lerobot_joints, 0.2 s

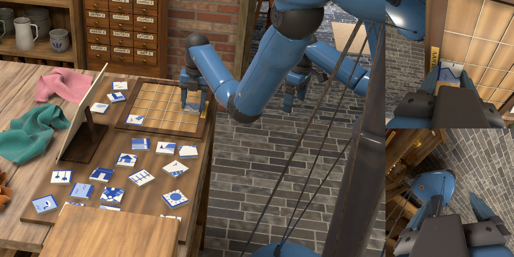R joints 6 -35 140 0 -106 -6, 220 -231 61, 0 0 -100, 0 -100 0, 94. L joints -29 19 86 0 -105 147, 491 -17 47, 0 0 -100, 89 46 0, 54. Torso joints 741. Base. Camera -351 1268 983, 45 -69 -56, -82 -57 5
{"right_j1.pos": 6.1, "right_j2.pos": -34.6, "right_j3.pos": 140.2, "right_j4.pos": 0.0, "right_j5.pos": -105.5, "right_j6.pos": -6.1, "right_grip.pos": 100, "left_j1.pos": -29.5, "left_j2.pos": 19.3, "left_j3.pos": 85.6, "left_j4.pos": 0.0, "left_j5.pos": -104.6, "left_j6.pos": 146.8, "left_grip.pos": 57, "t1.pos": 740.7, "forward.pos": 0.0, "left.pos": 0.0, "turn_left.pos": 0.0}

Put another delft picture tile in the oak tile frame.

{"right_j1.pos": 6.0, "right_j2.pos": -34.6, "right_j3.pos": 140.2, "right_j4.pos": 0.0, "right_j5.pos": -105.5, "right_j6.pos": -6.1, "right_grip.pos": 100, "left_j1.pos": -29.5, "left_j2.pos": 19.3, "left_j3.pos": 85.6, "left_j4.pos": -0.1, "left_j5.pos": -104.7, "left_j6.pos": 146.8, "left_grip.pos": 70, "t1.pos": 740.8, "forward.pos": 0.0, "left.pos": 0.0, "turn_left.pos": 0.0}
